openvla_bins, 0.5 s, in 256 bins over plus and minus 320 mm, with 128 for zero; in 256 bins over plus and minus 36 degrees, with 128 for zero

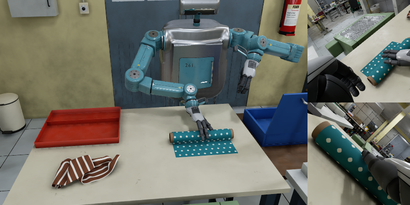R 209 156 1206, 5 99 15, 9 14 -99, 27, tips 55 105 72, 27 141 99, 4 153 102. L 398 -63 1204, -24 84 49, 18 -46 87, 27, tips 15 -26 124, 21 -68 125, 4 -68 125. Base. Camera 685, -2 -89 -46

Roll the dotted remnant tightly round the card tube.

131 142 106 128 128 128 79 129 128 129 128 129 128 128 128 128 128 128 128 128 128 128 72 128 128 128 128 128 128 128 128 128 128 128 128
